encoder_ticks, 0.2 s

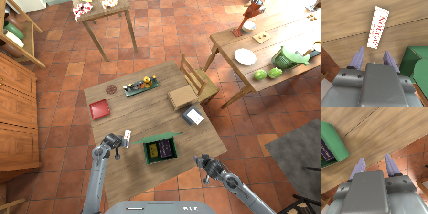R joints -41 44 -22 122 -10 -57 57, 182 -264 137, 21 0 -98, 1 -100 0, 60. L joints -22 5 7 101 -38 -77 32, 278 271 91, 0 -1 -100, 0 -100 1, 59. Torso joints 659. Base. Head 0 69. Camera 216 0 986, 36 0 -93, 0 -100 0
1586,2552,1799,3437,1931,1397,2691,60,1798,2102,2133,3198,1621,1168,2407,59,659,0,0,2048,2047,2830

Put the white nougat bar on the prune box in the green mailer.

1585,2553,1799,3437,1931,1398,2692,60,1878,2146,2079,3086,1647,1207,2386,59,659,0,0,2048,2049,2830
